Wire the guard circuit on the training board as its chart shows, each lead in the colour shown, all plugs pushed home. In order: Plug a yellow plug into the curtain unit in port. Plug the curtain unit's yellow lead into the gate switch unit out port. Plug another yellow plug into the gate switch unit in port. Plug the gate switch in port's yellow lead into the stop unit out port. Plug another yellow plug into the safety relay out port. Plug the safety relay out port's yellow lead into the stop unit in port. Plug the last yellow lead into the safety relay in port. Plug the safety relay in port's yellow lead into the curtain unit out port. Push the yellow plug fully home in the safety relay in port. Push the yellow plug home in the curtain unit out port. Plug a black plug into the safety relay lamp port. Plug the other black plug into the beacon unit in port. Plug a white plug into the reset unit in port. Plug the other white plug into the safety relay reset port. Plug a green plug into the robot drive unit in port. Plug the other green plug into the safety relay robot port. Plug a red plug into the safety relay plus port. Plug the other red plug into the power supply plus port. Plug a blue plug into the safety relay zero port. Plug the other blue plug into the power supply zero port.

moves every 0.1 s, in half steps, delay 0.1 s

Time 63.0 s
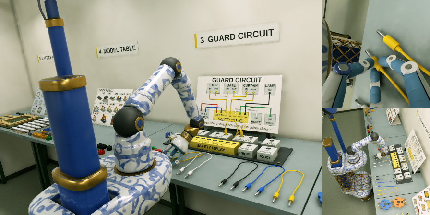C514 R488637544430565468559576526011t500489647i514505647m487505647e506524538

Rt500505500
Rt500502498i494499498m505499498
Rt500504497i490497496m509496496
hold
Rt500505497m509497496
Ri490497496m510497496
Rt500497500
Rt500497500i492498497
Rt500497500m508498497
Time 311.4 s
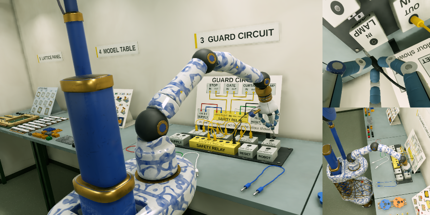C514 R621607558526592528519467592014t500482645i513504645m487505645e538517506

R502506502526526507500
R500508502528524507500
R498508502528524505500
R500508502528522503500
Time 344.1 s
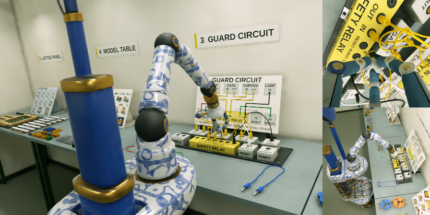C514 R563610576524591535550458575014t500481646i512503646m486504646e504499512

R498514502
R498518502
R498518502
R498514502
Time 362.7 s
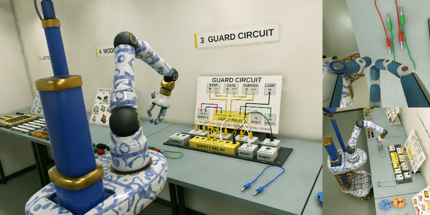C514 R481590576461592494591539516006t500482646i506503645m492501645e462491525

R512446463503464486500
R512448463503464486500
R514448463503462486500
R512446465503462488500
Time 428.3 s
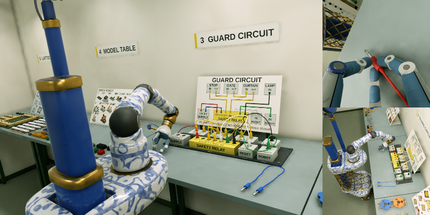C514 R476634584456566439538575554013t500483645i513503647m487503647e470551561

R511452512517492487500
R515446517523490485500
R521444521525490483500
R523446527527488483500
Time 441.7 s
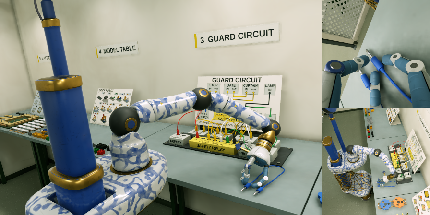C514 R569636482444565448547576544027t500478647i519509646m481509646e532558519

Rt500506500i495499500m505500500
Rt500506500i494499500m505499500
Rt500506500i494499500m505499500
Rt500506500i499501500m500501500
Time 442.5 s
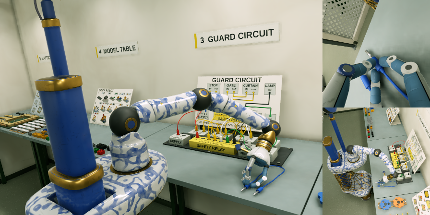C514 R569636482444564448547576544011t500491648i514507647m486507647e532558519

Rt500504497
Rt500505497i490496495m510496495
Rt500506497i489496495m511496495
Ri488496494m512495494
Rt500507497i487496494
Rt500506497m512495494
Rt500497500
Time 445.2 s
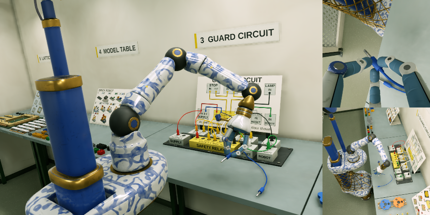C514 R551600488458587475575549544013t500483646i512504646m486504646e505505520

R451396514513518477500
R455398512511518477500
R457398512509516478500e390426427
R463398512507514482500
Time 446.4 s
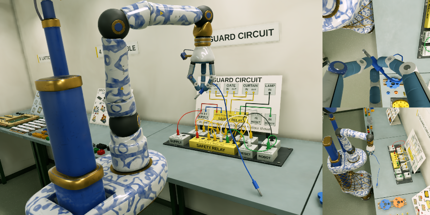C514 R533535493494600499597506525013t500483646i512504646m486504646e464480457

R488406505502508490500
R492440502502506494500
hold
hold
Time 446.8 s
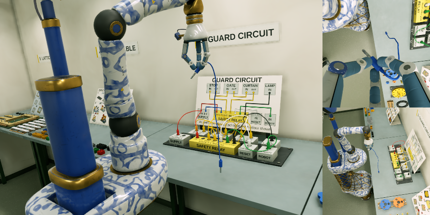C514 R531519494501600500598499521013t500483646i512504646m486504646e463480456

hold
hold
R469500522498488500500
R438504541498476502500
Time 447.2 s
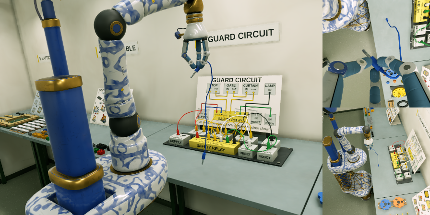C514 R530519494500600500598500522013t500483646i512504646m486504646e462480455

R424504548500474502500
R426504548500474502500
R426506550500472502500e501508478
R424506550500472504500e505506484
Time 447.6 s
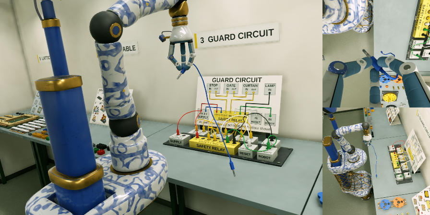C514 R516520503500600499592500538013t500483646i512504646m486504646e460481451

R426504548500472504500e506504492
R426504548500472504500
R424506550500472504500
R424506550500474502500
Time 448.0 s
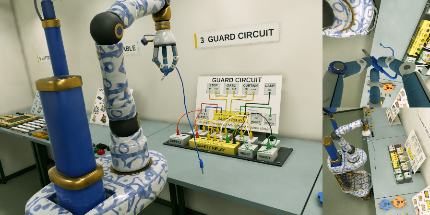C514 R498521515499600498581502559013t500483646i512504646m486504646e462482449

R426504550500474502500
R426504550500472504500
R426506550500472504500
R426506548500472502500
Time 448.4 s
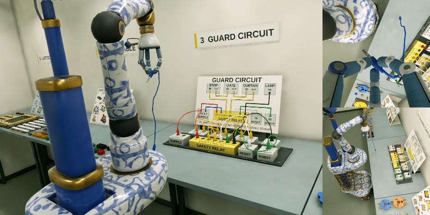C514 R484522525499600497569503572013t500483646i512504646m486504646e462481452

R428508548500474502500
R436514547500476502500
R456528546502480502500
R480542543504484500500
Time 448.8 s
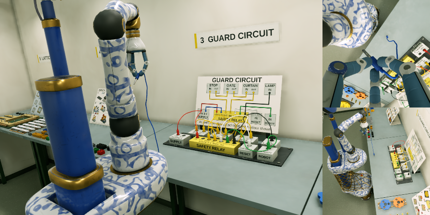C514 R469525535499600496554504584013t500483646i512504646m486504646e462479459

R508556540506490498500e507496518
R530568539510494498500
R550572540512498497500
R564568543512500495500
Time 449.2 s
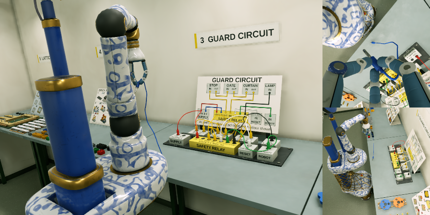C514 R470539545501600500546499589013t500483646i512504646m486504646e463478465

R572562547512500493500
R576556548512500493500
R579554550512500493500
R581554552512500493500
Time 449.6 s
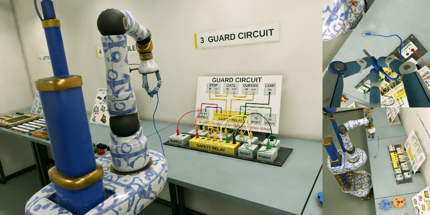C514 R484550554503600507546493589013t500483646i512504646m486504646e462477472

R579554552512500493500
R579556550514500493500
R576560548514500493500
R574564546514500491500
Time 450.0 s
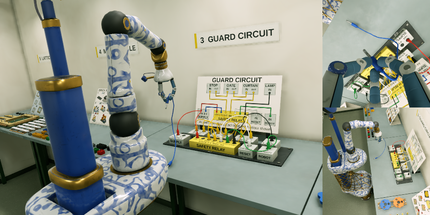C514 R503564567507599515545483588013t500483646i512504646m486504646e463478491

R572566547514500491500
R574568544514500491500
R574570544514500491500
R570570543514502493500
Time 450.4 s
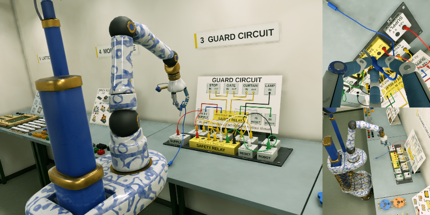C514 R516577577511597522544475586013t500483646i512504646m486504646e466481504

R568572541514502493500
R566574541514500491500e541538560
R560576537514500491500
R552578532514500493500
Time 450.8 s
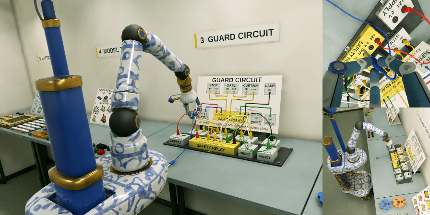C514 R532595587516594531543465583013t500483646i512504646m486504646e477491521

R543574526512500493500
R535566520508500496500
R519540511
hold
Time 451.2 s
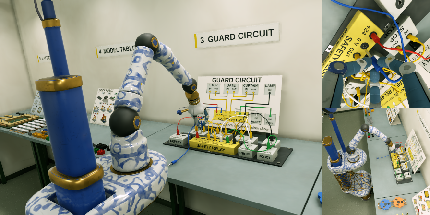C514 R540608593519591536542459581013t500483646i512504646m486504646e485498526

R502500500
hold
hold
R500506500
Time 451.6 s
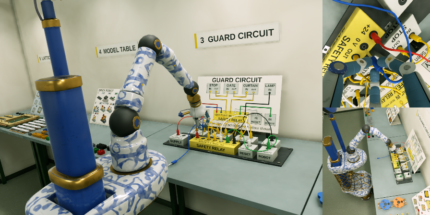C514 R541610593519591537542458581013t500483646i512504646m486504646e487499527

R502516500
R502518502
R502514500
R500510500
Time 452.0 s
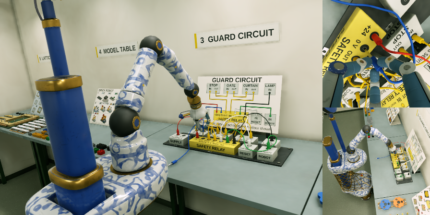C514 R541613593519591537542458581013t500483646i512504646m486504646e488500528

R500508500
R498506496
R496504492
R496504490
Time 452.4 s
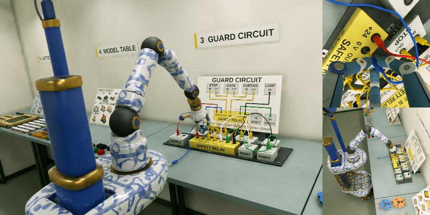C514 R541615593519591537542458581013t500483646i512504646m486504646e490501528

R494506490
R496504492
hold
hold
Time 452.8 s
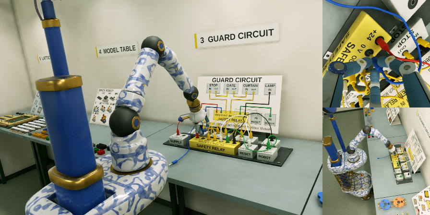C514 R540616591519591537542458581013t500483646i512504647m487505646e490500527

hold
hold
Rt500500501i500503499m499503500
Rt500498501i506507500m496506500
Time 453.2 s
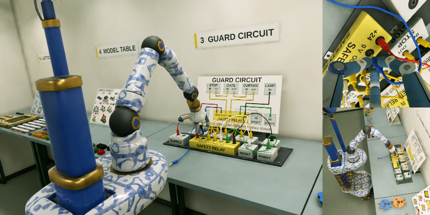C514 R540616591519591537542458581013t500483646i512504647m487505646e490500527

R500502500i506507500m496506500
Ri506506500m496505500
Ri502502500
hold
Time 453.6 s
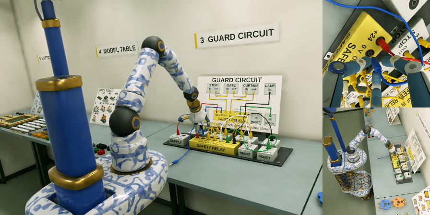C514 R540616591519591537542458581024t500481647i518511646m483511646e490501527

Ri500499501
R500498500i499499501m499500501
R500496500m500499501
R502490502492500504500
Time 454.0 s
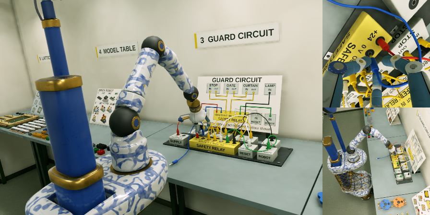C514 R540616591519591537542458581025t500481647i517510647m482512646e490500527

R504482504481500511500m500498500
R504480508471500513500
R504484508469500514500m500499500
R504488506479500511500m501499500
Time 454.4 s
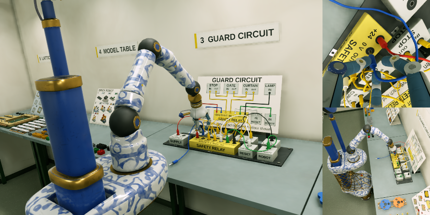C514 R541613592512597523544474586023t500481647i517510647m482510647e485505535

R502494502490500504500
hold
hold
hold
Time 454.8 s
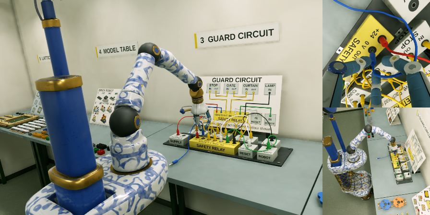C514 R541612592509598516545482588023t500481647i517510647m483509647e485506536

hold
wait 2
R498502490t500501500i498499500m502499500
R495502482t500505500i495497500m505497500
R497500486500500502500
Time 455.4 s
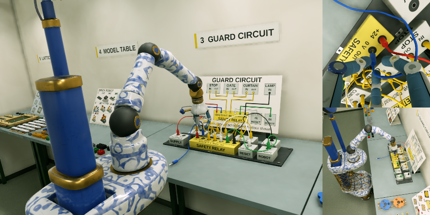C514 R541612591509598516545482588022t500481647i516510647m484509647e484506536

Rt500505500i495497500m505497500
R500502502t500501500i498498499m502499499
R498502506t500506497i491495495m509495495
R498504506t500511494i485491491m515491491e494506508
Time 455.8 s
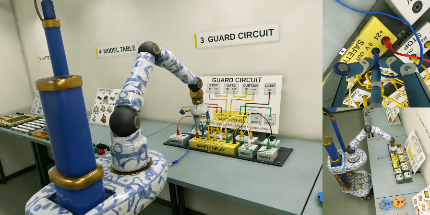C514 R540612590508598516545482588010t500487646i511506647m489506646e485506535

R500510504t500514493i483490489m517490489
R498516502t500506497i489495494m511495494
R500522500t500504498i492497496m508497496
R500528500i491496495m509496495
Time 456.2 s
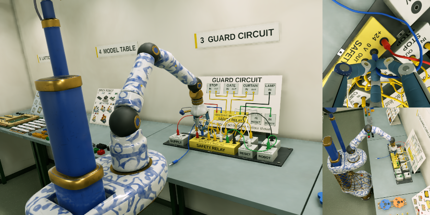C514 R540613591508598516545482588001t500492644i508503644m492503644e484507537

R500534498t500505498i490495495m510495495
R498536498t500506497i489494494m511494494
R496536496i488494494m512493494
R496534498t500506497i488493493m513493493
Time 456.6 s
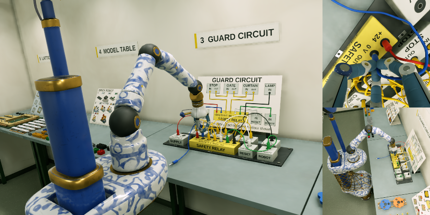C514 R540616591509598517545481587001t500493643i508504644m492505644e485508537

Rt500506497i487492492m514492492
Rt500507497i486492492m515491492
Rt500508496i485491491m516491491
hold
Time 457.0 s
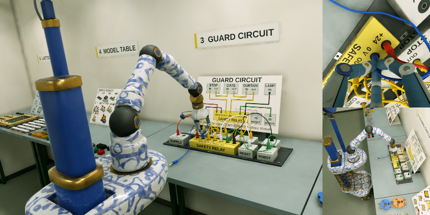C514 R540618591509598517545481587001t500493643i508504644m492505644e486509538

R498512496t500502498i491494494m510494494
R498508496t500492502i503501500m498501500
R498506498t500485503i511506502m489505502
R496502498t500484504i513507503m488506503
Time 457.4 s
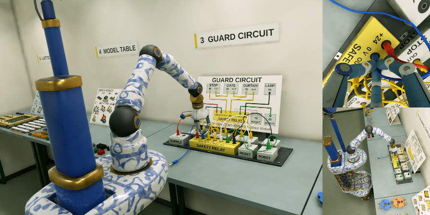C514 R540618591508598516545482587002t500492643i508505644m492505644e486509538

R498496498500500500500t500491501i513507502m488506502
R500488500t500497500i511506501m491505501
R498464498496502502500i509505502
R494442494490504504500i508504502m496502501
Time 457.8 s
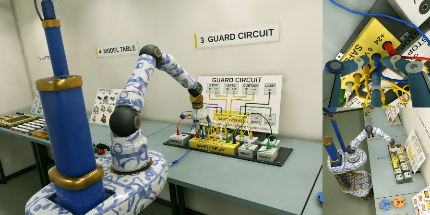C514 R540618591508598516545482587029t500477646i518511646m480512646e486508538

R488446491484504509500i504501501
R483464483479506513500i497498499m500499500
R477484477473508515500i495497499m503498499
R471498471471510517500m504498499
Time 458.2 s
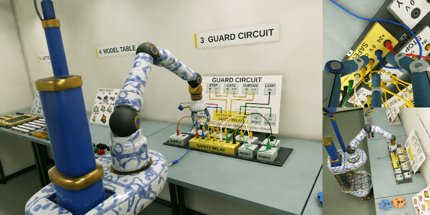C514 R537607587501600503549497587035t500477646i523513647m476513647e482507538

R466512466469510520500
R462520462469510520500
R458526458469508520500
R456530456469508522500e505538526
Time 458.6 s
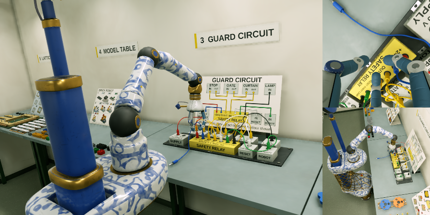C514 R530609580489598484554520582030t500477646i520511646m480512646e483511541

R458532456469510522500
R458532456471510523500
R458530454471510523500
R458532456471510523500
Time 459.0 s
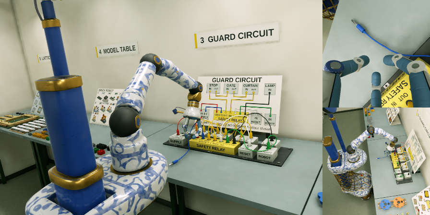C514 R518616569470587462553549569030t500477646i520511646m480512646e486521547

R458534458473510523500
R460536458475508521500
R462542458477508521500
R464544464479508519500
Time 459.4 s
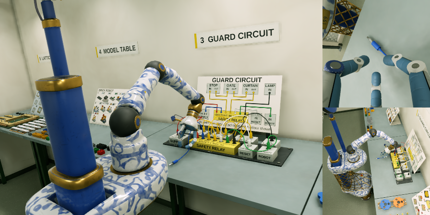C514 R510623560456574450549567556030t500477646i520511646m480512646e488528549

R479526479487504513500
R494508492496502504500
hold
hold
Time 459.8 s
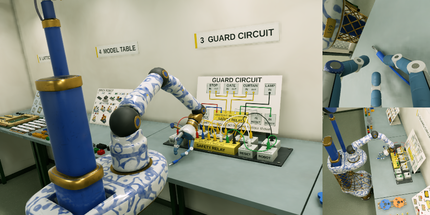C514 R505628555447564445544577547030t500477646i520511646m480512646e491535551

R488512491
R477526481
R479530483e488508509
R490526492
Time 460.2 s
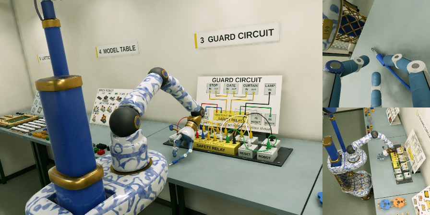C514 R502632552447564445544577547030t500477646i520511646m480512646e489535552

R496522498
R498516498
R500510498
Ri500502501m500502501
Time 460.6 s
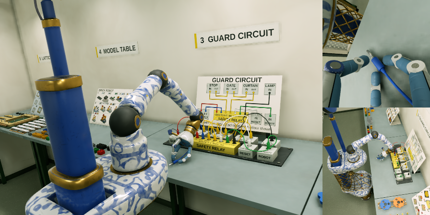C514 R501636552447564445544577547028t500477646i520509646m480509646e490537553

hold
Ri500505501m500504502
Rt500502500i498503501m501503501
R498506498t500504500i496501501m504501501
Rt500504500
R500506498t500504500i496501501m504501501
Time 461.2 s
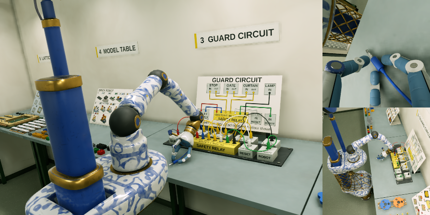C514 R501636552447564445544577547024t500479646i518507646m482507646e490538553

Rt500504501i495501501m504501501
Rt500504501i495501501m504501501
Rt500505500i495501501m504501501
Rt500506499i499503500m500503500
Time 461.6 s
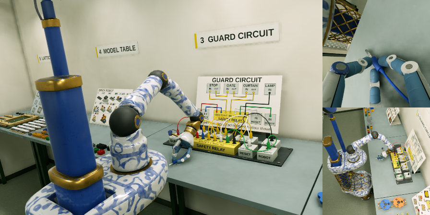C514 R501637552447564445544577547013t500485647i514504647m486504646e490538553

Rt500506500
Rt500505500
R500502500t500502498i494500498m506500498
Rt500504497i490497497m510497497
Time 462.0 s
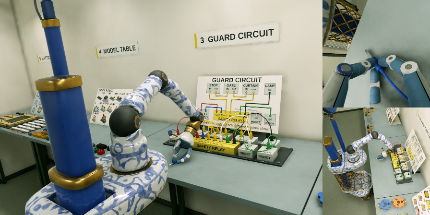C514 R501637551447564445544577547011t500490648i514505646m486505646e490538553

Rt500504497
Rt500505497i490498496
Rt500506497i489498495m510498496
Rt500497500i489497495m511498495
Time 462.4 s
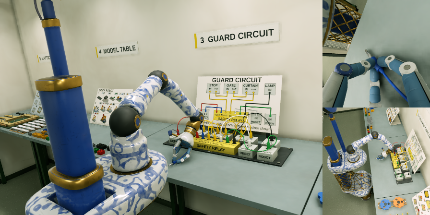C514 R501637552447564445544577547009t500488646i512503646m487503646e490538553

Rt500497500i493498497m507498497
Rt500497500
Rt500496499i492499497m507499497
hold
Rt500495500i492500497
hold
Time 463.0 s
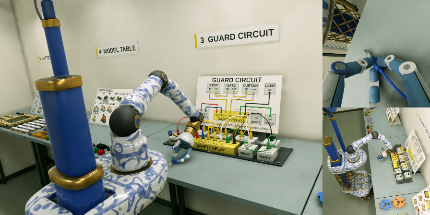C514 R501637552447564445544577547012t500484645i512503646m487503646e490538553

hold
hold
hold
R500488502502500498500
R500472506504500496500
